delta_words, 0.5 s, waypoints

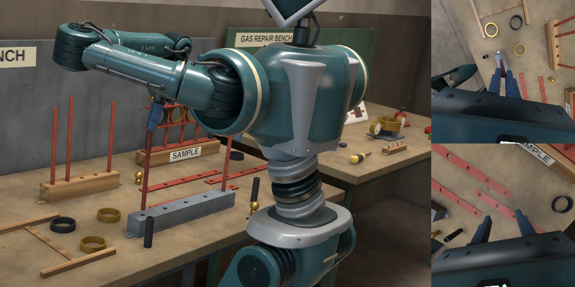R 141 548 1950, -26 96 -2, -4 0 100, 52. L -115 403 1431, -20 98 -6, -30 0 95, 11. Base. Camera 700, 3 29 96, 99 -12 0

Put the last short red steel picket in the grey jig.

R right 0 L down 5 tipaway 0 close 11 B500500500
